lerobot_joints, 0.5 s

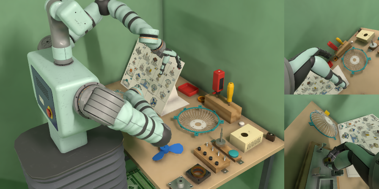R joints 46 9 -69 93 47 -72 46, 350 138 42, 1 -1 -100, 50 86 0, 10, tips 13 28 104, 20 51 105, 6 50 105. L joints 115 38 -91 106 -132 89 -109, 467 -17 332, 0 0 -100, -100 0 0, 81, tips 13 10 103, 18 -89 104, 3 -90 105. Torso joints 312. Base. Camera -286 -1021 1006, 43 72 -54, 84 -54 -5
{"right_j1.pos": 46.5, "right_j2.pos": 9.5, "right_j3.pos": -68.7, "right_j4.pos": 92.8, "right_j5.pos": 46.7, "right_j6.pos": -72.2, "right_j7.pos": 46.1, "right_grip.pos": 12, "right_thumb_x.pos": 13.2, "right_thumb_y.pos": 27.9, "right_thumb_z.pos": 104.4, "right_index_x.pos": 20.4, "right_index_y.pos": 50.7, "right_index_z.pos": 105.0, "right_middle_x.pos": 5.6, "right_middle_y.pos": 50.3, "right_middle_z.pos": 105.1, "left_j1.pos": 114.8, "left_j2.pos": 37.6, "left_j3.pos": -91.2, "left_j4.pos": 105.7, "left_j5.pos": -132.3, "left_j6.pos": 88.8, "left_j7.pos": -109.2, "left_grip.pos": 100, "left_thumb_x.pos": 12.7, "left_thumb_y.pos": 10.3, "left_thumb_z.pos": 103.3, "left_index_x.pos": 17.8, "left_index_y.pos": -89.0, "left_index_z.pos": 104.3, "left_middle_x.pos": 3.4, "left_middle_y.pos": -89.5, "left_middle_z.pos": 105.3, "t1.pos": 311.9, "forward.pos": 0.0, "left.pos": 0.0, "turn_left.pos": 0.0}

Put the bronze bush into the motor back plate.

{"right_j1.pos": 46.2, "right_j2.pos": 9.4, "right_j3.pos": -69.0, "right_j4.pos": 92.4, "right_j5.pos": 46.3, "right_j6.pos": -71.6, "right_j7.pos": 45.9, "right_grip.pos": 0, "right_thumb_x.pos": 13.7, "right_thumb_y.pos": 32.6, "right_thumb_z.pos": 103.3, "right_index_x.pos": 19.9, "right_index_y.pos": 48.2, "right_index_z.pos": 104.3, "right_middle_x.pos": 5.5, "right_middle_y.pos": 49.0, "right_middle_z.pos": 104.7, "left_j1.pos": 114.8, "left_j2.pos": 37.7, "left_j3.pos": -91.2, "left_j4.pos": 105.6, "left_j5.pos": -132.3, "left_j6.pos": 88.8, "left_j7.pos": -109.2, "left_grip.pos": 100, "left_thumb_x.pos": 12.7, "left_thumb_y.pos": 10.3, "left_thumb_z.pos": 103.3, "left_index_x.pos": 17.8, "left_index_y.pos": -89.0, "left_index_z.pos": 104.3, "left_middle_x.pos": 3.4, "left_middle_y.pos": -89.5, "left_middle_z.pos": 105.3, "t1.pos": 311.9, "forward.pos": 0.1, "left.pos": -0.1, "turn_left.pos": 0.0}
